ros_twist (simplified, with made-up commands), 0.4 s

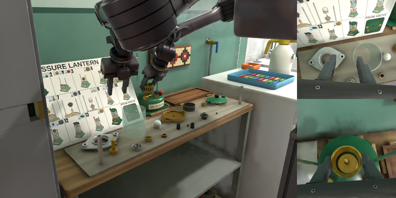R 586 33 119, 58 -2 -81, -3 -100 0, 57. L 413 317 193, 40 -12 -91, -27 -96 0, 40. Base. Camera -243 740 433, 72 -61 -33, -65 -76 0

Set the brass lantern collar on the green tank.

right_twist: {linear: {x: 0.002, y: 0.000, z: -0.044}, angular: {x: 0.00, y: 0.00, z: 0.00}}
right_gripper: {position: 0.052}
left_twist: {linear: {x: -0.001, y: 0.000, z: 0.000}, angular: {x: 0.00, y: 0.00, z: 0.00}}
left_gripper: {position: 0.040}
cmd_vel: {linear: {x: 0.000, y: 0.000}, angular: {z: 0.000}}
